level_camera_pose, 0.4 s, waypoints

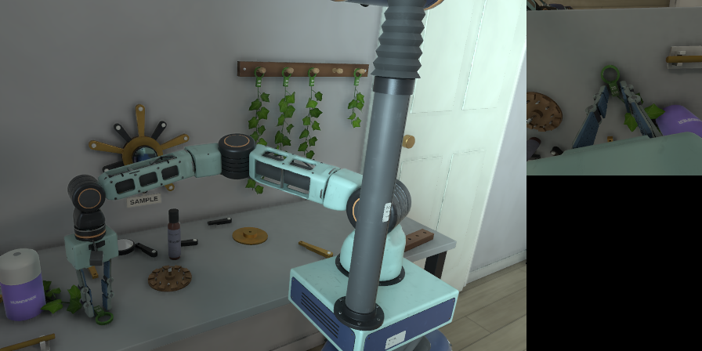R -359 605 782, 0 100 1, -72 0 -70, 29. Base. Camera 635, 2 32 95, 100 -5 0
R410651446500600501428500430029 B500500500

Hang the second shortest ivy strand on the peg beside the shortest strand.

R410652446500600501428500430029
